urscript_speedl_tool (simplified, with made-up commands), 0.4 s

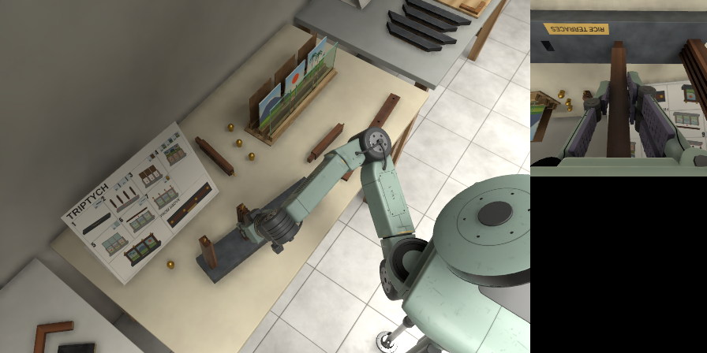R -52 1215 584, -35 84 41, -76 0 -65, 22. Base. Camera 1360, 0 85 53, 100 0 0

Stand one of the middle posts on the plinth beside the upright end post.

speedl(in_tool([0.013, 0.000, 0.021, 0.00, 0.00, 0.00]), a=5)
rq_move(232)
set_base([0.000, 0.000, 0.000])
